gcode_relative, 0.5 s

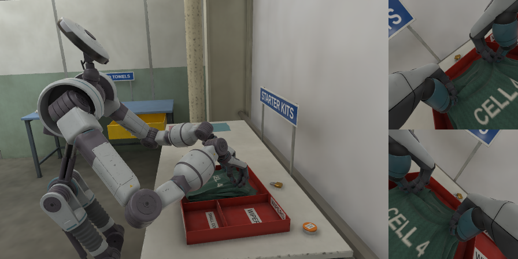R 742 -106 870, 1 -1 -100, 97 24 1, 0, tips 22 52 151, 28 71 155, 5 68 153. L 733 73 867, 2 0 -100, -99 16 -2, 0, tips 22 -53 151, 29 -71 154, 6 -66 152. Base. Camera 418 -1310 1539, 10 95 -29, 99 -11 -4

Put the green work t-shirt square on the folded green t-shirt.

T1 G91 G1 X1.5 Y0.5 Z-9.9
T1 M100 (thumb) -0.9 -6.3 3.5
T1 M100 (index) 0.4 5.2 3.1
T1 M100 (middle) 0.4 2.5 1.7
T2 G91 G1 X2.6 Y0.2 Z-10.2
T2 M100 (thumb) -0.7 7.0 3.1
T2 M100 (index) 0.4 -5.1 1.9
T2 M100 (middle) -0.4 -2.9 1.3
